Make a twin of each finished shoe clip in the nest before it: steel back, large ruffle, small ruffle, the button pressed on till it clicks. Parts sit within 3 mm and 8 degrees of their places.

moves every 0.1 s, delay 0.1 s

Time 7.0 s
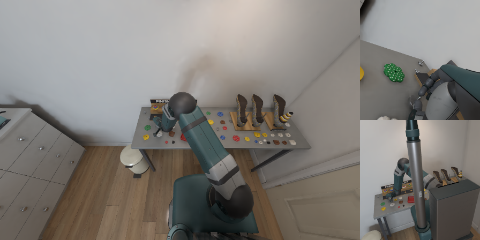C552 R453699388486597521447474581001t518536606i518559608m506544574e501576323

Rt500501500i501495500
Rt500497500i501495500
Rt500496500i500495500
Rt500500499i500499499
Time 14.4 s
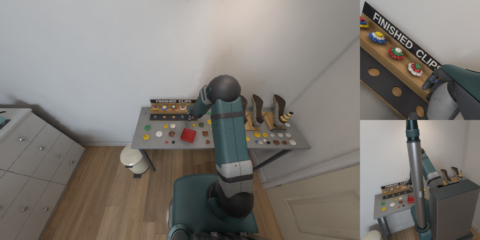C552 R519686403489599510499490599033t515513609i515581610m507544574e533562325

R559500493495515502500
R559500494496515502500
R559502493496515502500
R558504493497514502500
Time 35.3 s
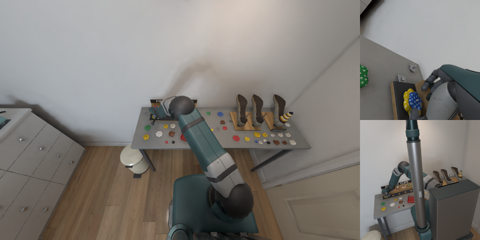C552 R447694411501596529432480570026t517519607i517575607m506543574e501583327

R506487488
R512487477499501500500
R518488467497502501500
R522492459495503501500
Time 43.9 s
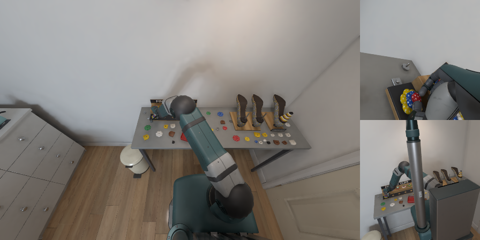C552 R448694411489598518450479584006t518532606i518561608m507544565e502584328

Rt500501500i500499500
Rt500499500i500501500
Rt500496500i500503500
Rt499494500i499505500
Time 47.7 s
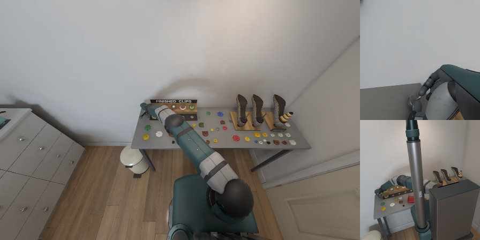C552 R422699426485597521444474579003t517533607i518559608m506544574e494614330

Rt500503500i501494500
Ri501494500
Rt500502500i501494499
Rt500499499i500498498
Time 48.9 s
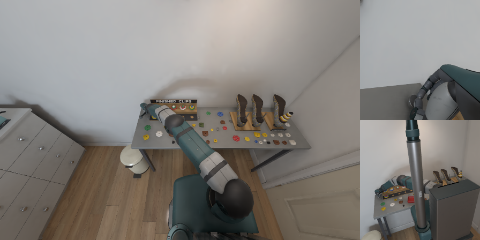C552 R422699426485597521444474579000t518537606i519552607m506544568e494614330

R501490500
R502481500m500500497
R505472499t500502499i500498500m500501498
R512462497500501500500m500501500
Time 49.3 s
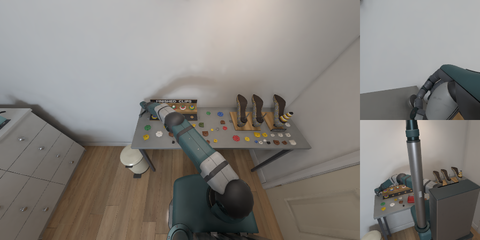C552 R423692425485597521445474579000t517537606i519552608m506544565e494607330

R521457496500502500500m500500502
R533463493500504500500
R544474491500505500500
R551487489499506500500i501497498
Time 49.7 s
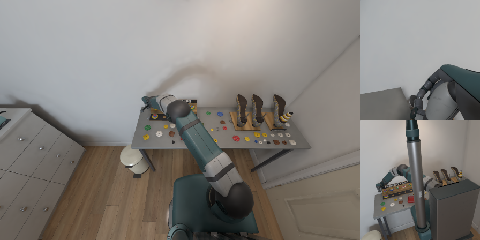C552 R435677423486596523448473581000t517537606i519553608m507544566e500585327

R555495489499506499500t501503499
R555500489499506499500t501504498i501496498m500500499
R555501490500507500500m500501498
R556501490500507500500
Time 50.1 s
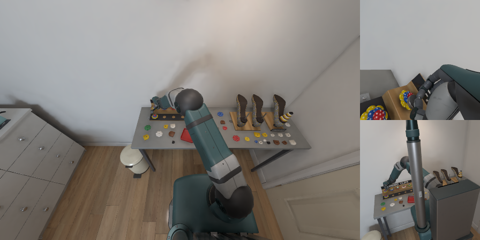C552 R454676419488596523455474585000t518537606i519552608m507544566e507575326

R556503489500507499500i500496498m500501498
R554510490499507499500m500500498
R550518491499507500500
R541526493500506500500
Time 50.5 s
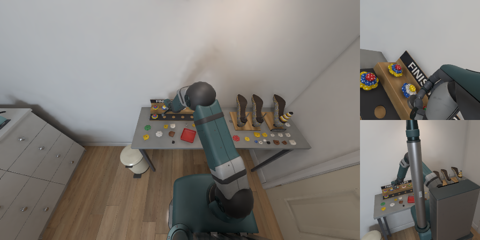C552 R479680414490597524465474590000t518537606i519552608m507545563e517567325

R530531495500505500500t500503499i500498499m500500501
R518528497m500499503
R510521499m500499504
R505511499
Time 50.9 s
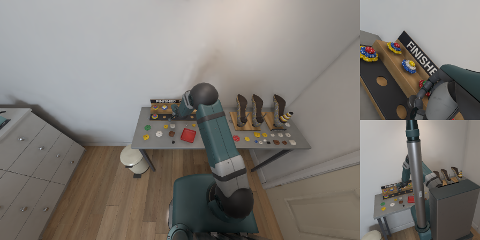C552 R487690412491597525469474591000t517537606i519552608m507544565e519572329

hold
R500500500500500500500
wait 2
R499504499
R497508499
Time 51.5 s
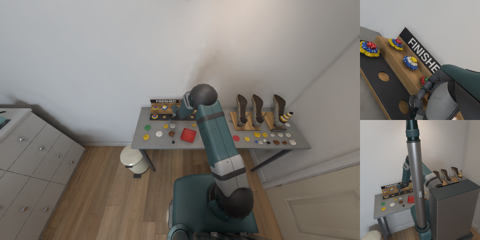C552 R488691412492597525469474591000t517537606i519552608m507544567e519573330

R497510499500499500500
R498509499
R499508499
R499506500
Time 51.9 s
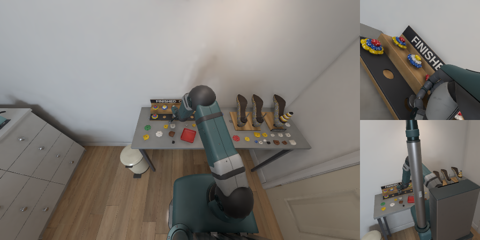C552 R487695411492597525469474591000t517537606i519552608m507544567e518576331

hold
hold
hold
Rt500501499i500499499
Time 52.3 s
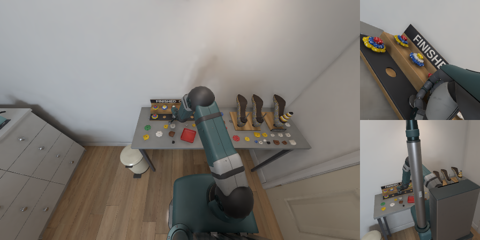C552 R486696411491597525468474591000t517537606i519552608m507544567e518577332

Rt500499500i500499500
Rt500498500i500502500
Rt500496501i499504500
Rt500493501i499510499m500500502
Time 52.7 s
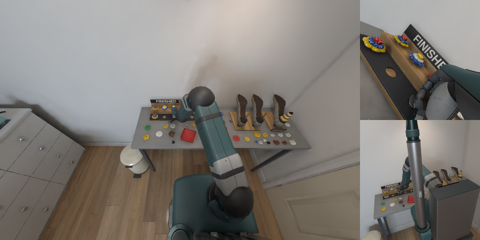C552 R486696411491597525468474591000t517535606i519553608m507544567e518577332

Rt500495501
Rt500500499i499505500m500501504
Rm500500505
Rm500500502
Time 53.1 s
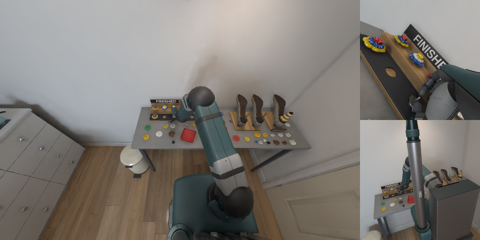C552 R487697411491597525468474591007t517531607i518561607m507544570e518577332

Rm500500502
R500499500m500500502
R501497500
R501493500
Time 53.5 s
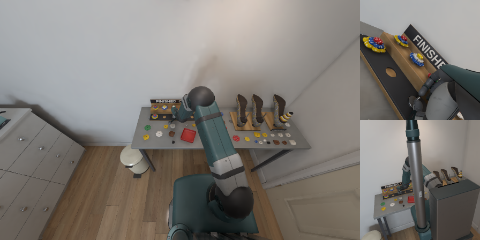C552 R487696411491597525468474591005t517533606i518562608m507544573e518576332

R502487501
R503485501500501500500
R504487500
R504492500
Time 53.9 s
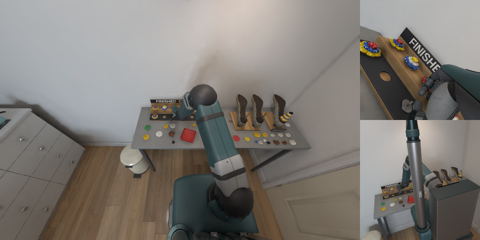C552 R488691412491596525469474591005t517533606i518562608m507544574e519572330

R502496500
hold
hold
hold
R505495498500501500500t500488500i499512499
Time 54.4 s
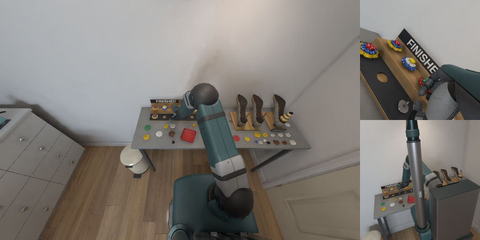C552 R488690412492597525469474592005t517533606i518562608m507544574e520572329

R511490495t498483504i497519503
R523488490500503500500
R535491484499506500500t499490502i499509502
R546495480498508501500
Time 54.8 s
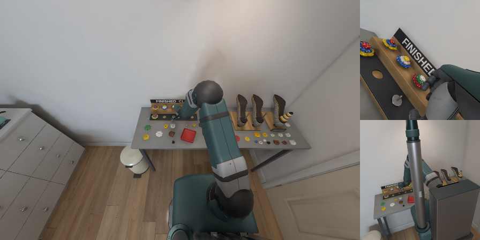C552 R497686408493597525474474593031t515516610i515580611m507544574e524566327

R551497478498509501500t500497500
R554499478497511501500
R554500478496512501500
R555501477496513502500
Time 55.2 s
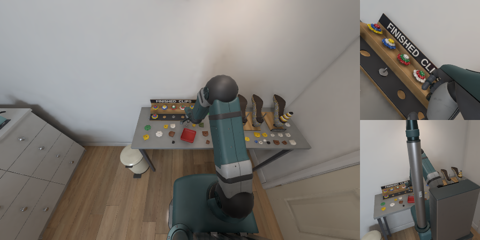C552 R518685398494597522488477597034t516513610i516580610m507544574e533560324

R555500477496513502500
R555500477495514502500
R555500477495515502500
R555500477495515503500
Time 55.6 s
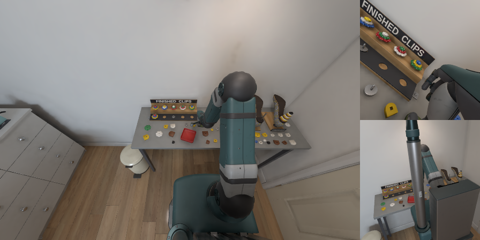C552 R539685389494598518508483598034t516513610i516580610m507544574e543556320

R555500477495516503500
R556500477495517503500
R556500477495517504500
R556501477496517504500
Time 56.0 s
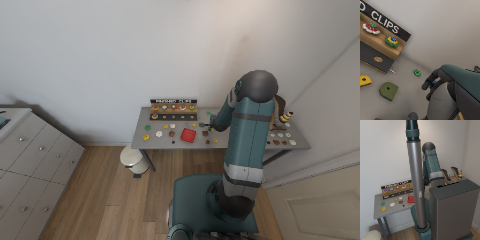C552 R561685379492599512532491594034t516513610i516580610m507544574e554553316

R556500477496517503500
R556500476497517503500
R556500476497517503500
R556502476498517503500
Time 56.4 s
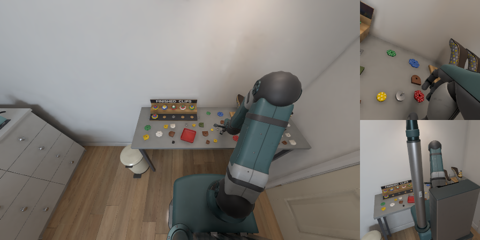C552 R582685369490599510554497584034t516513610i516580610m507544574e564551311

R556504477498516502500
R551509479499514501500
R544514481499512501500
R531517486499508500500
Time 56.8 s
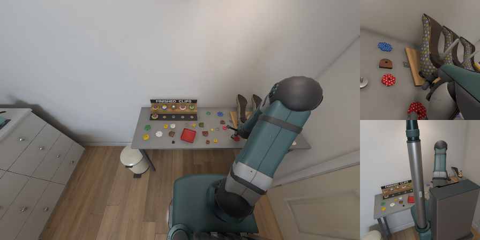C552 R600688362489599511569500573034t516513610i516580610m507544574e572552309

R519515492500504499500
R509509496
R503503498
R501500499500500500500
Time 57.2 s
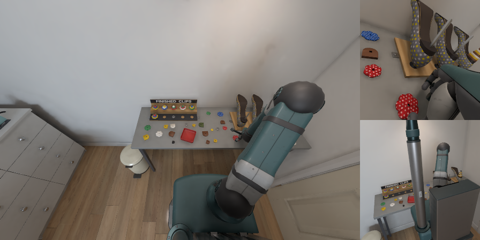C552 R607693359490599511573500569034t516513610i516580610m507544574e578557310

hold
R500501500
R499505501
R498510502500499500500
R497515503
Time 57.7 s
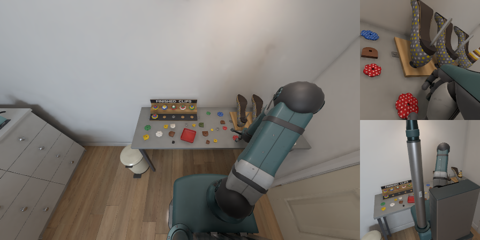C552 R606694359490599511573500569034t516513610i516580610m507544574e579559312

R497518503500499500500
R498516502
R499511501
R500505500
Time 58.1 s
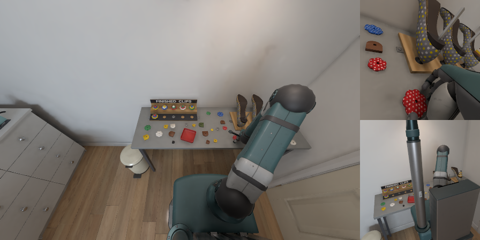C552 R605701360490599510572500570034t516513610i516580610m507544574e581564315

hold
hold
hold
R500502500t501505497i501495497
R499504500
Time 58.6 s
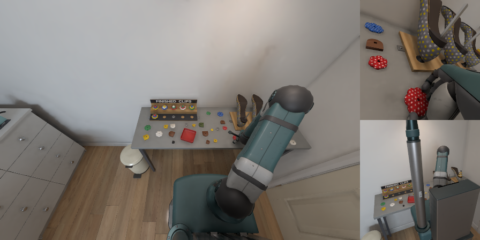C552 R606701360490599510572500569032t516514609i516579610m507544574e581564316

Rt500505498
Rt499500501i500500501
Rt499502501i500497500m500500498
Rm500500497
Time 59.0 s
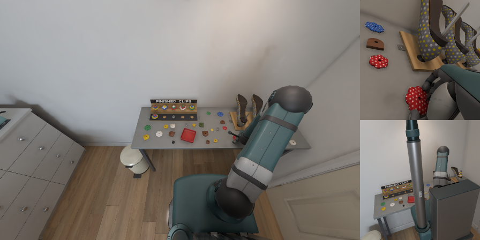C552 R605702360490599511572500570030t516516607i516578609m507544574e582565316

Rt500504499i500495498m500500497
Rm500500497
Rm500500497
hold
Rm500500497
hold
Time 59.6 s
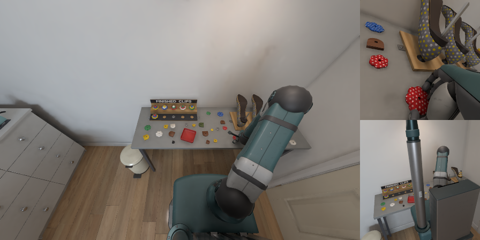C552 R605702360490599511572500570029t516517607i516578608m507544567e582565316

Rm500500497
Rt500503499i501497499
Rm500500499
R500500500t499502500m500500501
R500496500i500497500
R500490500
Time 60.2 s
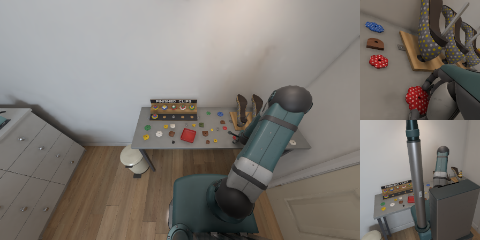C552 R605702360490599511572500570029t516517607i516578607m507544566e581564316

R497480501500499500500m500500501
R493472503500498499500
R481466508501494498500
R469465513502490497500t501502499
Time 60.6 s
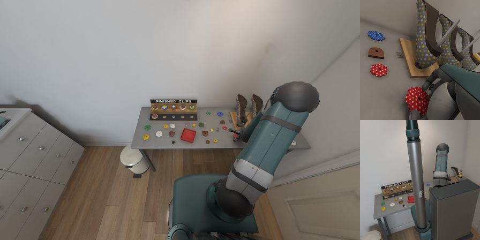C552 R602691362491599511569499572029t515517607i516578608m507544567e575556311

R457474518502487497500m500500501
R449486521503484497500
R445496523504483496500
R444499523504482496500
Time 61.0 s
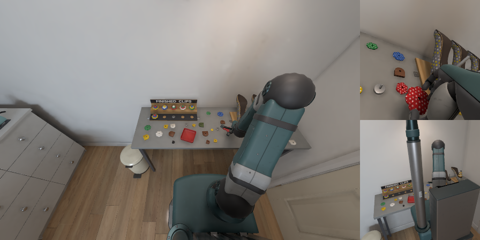C552 R583684369494599513552492585029t517517607i516578608m507544568e564551311

R444501523505482496500
R443500524506483496500
R443500524506483496500
R442501524506483496500
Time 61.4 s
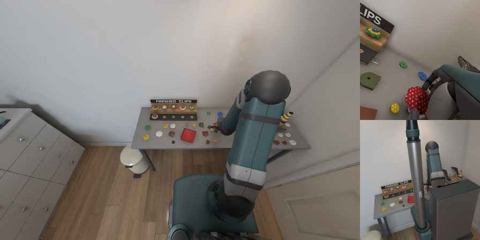C552 R562684379496598519529483594029t517517607i516578608m507544568e554553316

R443501523506483496500
R443500523507484497500
R442500523507484497500
R442501523507485497500
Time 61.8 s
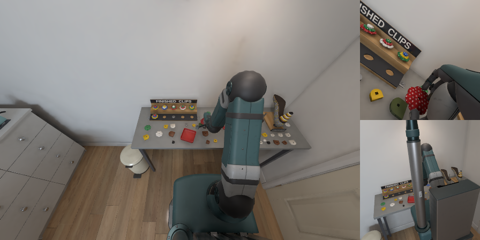C552 R539684389496596527506474596029t517517607i516578608m507544568e543556321

R443501522507486498500
R443500522507486498500
R444500522507487498500
R444500523506488499500
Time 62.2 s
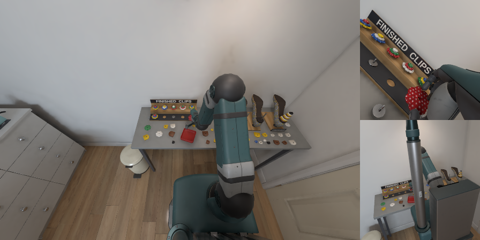C552 R517684398494594534486465593029t517517607i516578608m507544568e532561325

R444501523505489499500
R445503521504489499500
R449508519503491500500
R456513517501493501500
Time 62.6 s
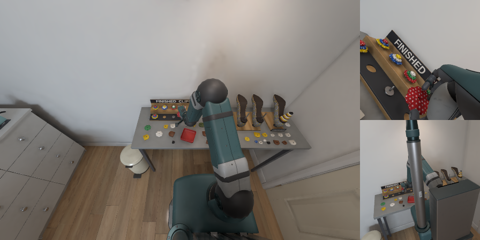C552 R495685407490592539472460587029t517517607i516578608m507544568e523568328

R469515512500496501500
R482514507500497500500
R492508503
hold
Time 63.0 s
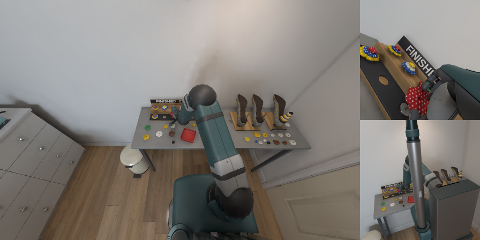C552 R486690411488592538468461586029t517517607i516578608m507544568e518574330

hold
R500500499
R500501499
R501504498
R501507498
